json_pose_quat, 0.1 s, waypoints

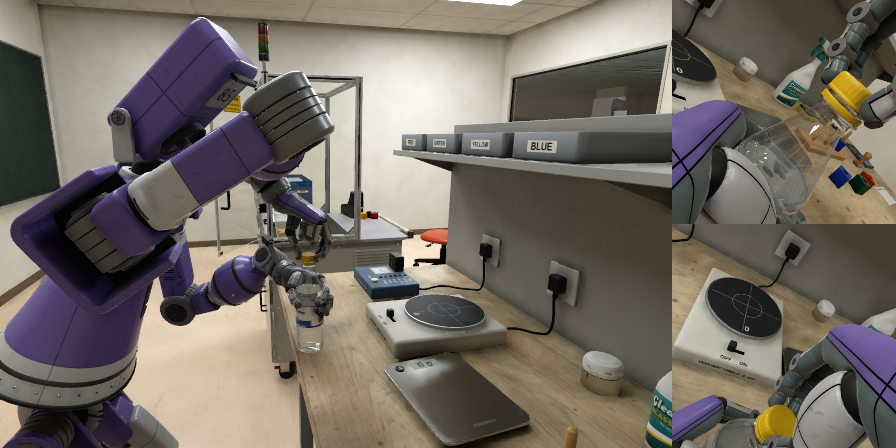R 372 -27 217, 0 1 -100, 95 -30 0, 22, tips 15 28 124, 24 65 125, 6 65 125, -11 43 55. L 364 -53 116, -21 -94 -25, -98 22 0, 25, tips 16 -29 122, 21 -69 124, 4 -68 124, -12 -75 121. Camera 246 -822 459, 22 95 -21, 97 -23 0
{"right": {"position": [0.372, -0.027, 0.217], "rotation": [0.001, -0.807, -0.590, -0.003], "gripper": 0.022, "thumb": [0.015, 0.028, 0.124], "index": [0.024, 0.065, 0.125], "middle": [0.006, 0.065, 0.125], "ring": [-0.011, 0.043, 0.055]}, "left": {"position": [0.364, -0.053, 0.116], "rotation": [0.477, 0.494, -0.619, 0.381], "gripper": 0.025, "thumb": [0.016, -0.029, 0.122], "index": [0.021, -0.069, 0.124], "middle": [0.004, -0.068, 0.124], "ring": [-0.012, -0.075, 0.121]}}

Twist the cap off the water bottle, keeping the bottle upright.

{"right": {"position": [0.372, -0.028, 0.217], "rotation": [0.000, -0.810, -0.587, -0.001], "gripper": 0.007, "thumb": [0.010, 0.066, 0.105], "index": [0.021, 0.042, 0.116], "middle": [0.006, 0.049, 0.118], "ring": [-0.010, 0.043, 0.055]}, "left": {"position": [0.365, -0.051, 0.112], "rotation": [0.478, 0.495, -0.618, 0.381], "gripper": 0.010, "thumb": [0.014, -0.057, 0.111], "index": [0.020, -0.050, 0.118], "middle": [0.004, -0.056, 0.120], "ring": [-0.012, -0.070, 0.120]}}
